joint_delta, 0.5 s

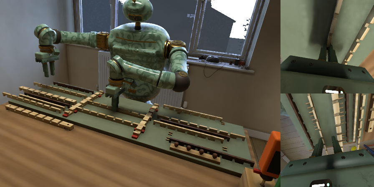R joints 105 71 -79 112 -129 123 -91, 479 -359 904, 0 0 -100, 100 0 0, 30. L joints 88 21 -76 102 118 -125 32, 494 51 812, 1 -1 -100, 100 0 1, 7. Torso joints 186. Base. Camera 1196 416 1231, -87 -30 -39, -36 93 8

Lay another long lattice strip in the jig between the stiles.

R501500500501500501500500 L505498495496508498502516 B500500500
